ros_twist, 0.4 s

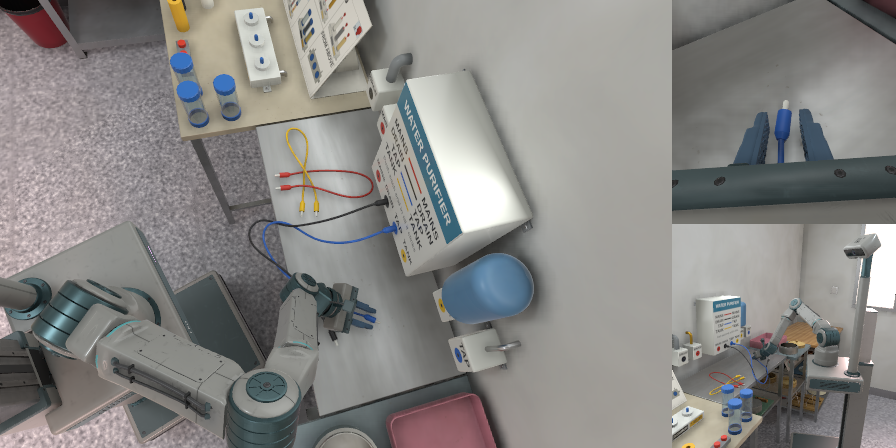R 550 -266 17, 58 -59 -56, -71 -70 -1, 30. Base. Camera 336 -258 1033, 26 23 -94, 84 -53 10

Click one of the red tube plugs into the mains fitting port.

twist: {linear: {x: 0.000, y: 0.000, z: 0.000}, angular: {x: 0.00, y: 0.00, z: 0.00}}
gripper: {position: 0.000}
cmd_vel: {linear: {x: 0.000, y: 0.000}, angular: {z: 0.000}}
